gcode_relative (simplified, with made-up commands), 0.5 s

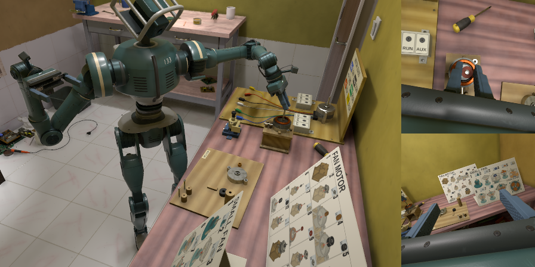R 282 -352 380, 85 53 -7, 53 -85 -2, 110. L 411 487 206, 45 31 -84, 59 -81 2, 21. Base. Camera 1212 -329 804, -73 37 -57, 44 90 3

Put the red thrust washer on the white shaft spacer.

T2 G91 G1 X0.3 Y0.0 Z-29.5 A0.0 B0.0 C0.0 S19.3
